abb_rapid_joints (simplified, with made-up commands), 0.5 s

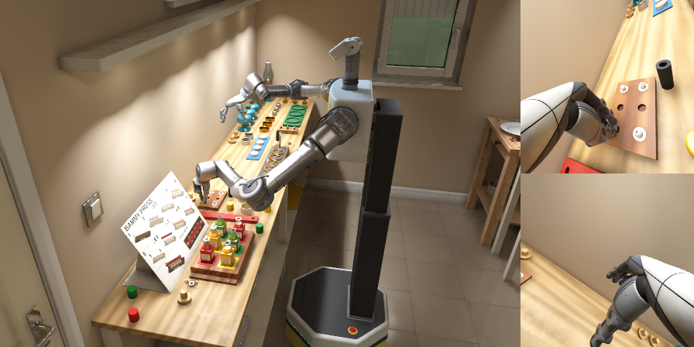R joints 47 61 -41 127 47 -88 65, 626 -253 1149, 0 0 -100, 100 0 0, 104, tips 9 -10 133, 25 112 135, 7 113 135, -11 113 131. L joints 43 36 -55 89 55 -50 0, 684 108 887, 0 1 -100, -61 79 0, 3, tips 17 -40 134, 26 -58 136, 7 -61 135, -11 -43 66. Torso joints 851. Base. Camera 76 1668 1915, 18 -86 -48, -98 -21 0
T_ROB_R: MoveAbsJ [47.3,60.6,-41.0,126.5,46.6,-88.4,64.6], v10, fine, tool0;
T_ROB_R: g_MoveTo 103.7;
T_ROB_R: Set_thumb [8.8,-10.0,133.1];
T_ROB_R: Set_index [24.9,112.2,134.9];
T_ROB_R: Set_middle [6.5,112.7,135.3];
T_ROB_R: Set_ring [-11.4,113.1,131.3];
T_ROB_L: MoveAbsJ [43.4,36.0,-55.4,88.8,55.3,-50.1,0.1], v10, fine, tool0;
T_ROB_L: g_MoveTo 3.5;
T_ROB_L: Set_thumb [16.7,-39.7,134.5];
T_ROB_L: Set_index [26.5,-58.0,135.8];
T_ROB_L: Set_middle [7.0,-60.7,135.2];
T_ROB_L: Set_ring [-10.7,-43.1,66.1];
Set_torso [851.2];
Set_base [0.0,0.0,0.0];

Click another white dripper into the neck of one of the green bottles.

T_ROB_R: MoveAbsJ [47.3,60.7,-41.0,126.6,46.6,-88.4,64.6], v10, fine, tool0;
T_ROB_L: MoveAbsJ [41.4,48.9,-49.8,105.7,60.9,-55.9,3.3], v300, fine, tool0;
T_ROB_L: g_MoveTo 0.2;
T_ROB_L: Set_thumb [17.8,-54.0,129.5];
T_ROB_L: Set_index [23.4,-49.8,132.8];
T_ROB_L: Set_middle [6.4,-53.7,132.3];
T_ROB_L: Set_ring [-10.7,-44.1,62.3];
